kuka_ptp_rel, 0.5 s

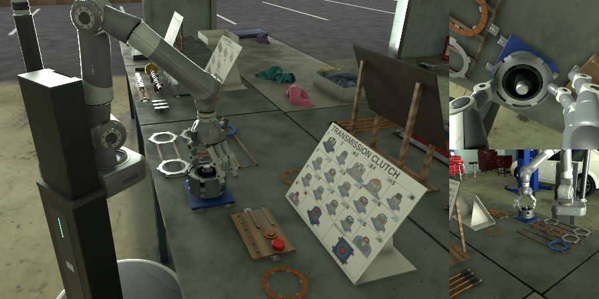R joints 17 -3 -44 130 -19 61 18, 232 -319 960, 0 0 -100, -7 -100 0, 101, tips 0 -64 176, 30 95 176, 0 60 179, -30 95 176. Torso joints 672. Base. Camera -611 -1086 1601, 69 57 -45, 64 -77 0

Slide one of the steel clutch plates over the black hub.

PTP_REL {A1 0.02, A2 0.05, A3 -0.02, A4 0.11, A5 0.09, A6 -0.17, A7 -0.01}
GRIP(118.4)
SET_thumb({thumb_x 0.0, thumb_y -15.9, thumb_z -0.3})
SET_index({index_x 0.0, index_y 27.1, index_z -16.7})
SET_middle({middle_x 0.0, middle_y 20.5, middle_z -0.6})
SET_ring({ring_x 0.0, ring_y 23.9, ring_z -13.7})
